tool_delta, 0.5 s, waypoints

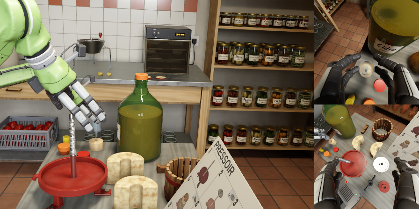R -174 253 695, 34 85 40, 67 8 -74, 126, tips 18 -74 147, 18 74 147, -18 74 147, -18 -74 147. L -207 422 1127, 60 77 24, 37 0 -93, 28, tips 18 22 147, 18 -22 147, -18 -26 148, -18 26 148. Camera 564, 2 31 95, 100 -5 0

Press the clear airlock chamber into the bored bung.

R500500500500500500500 L509500490500500500500t500500500i500501500m500513496r500487496
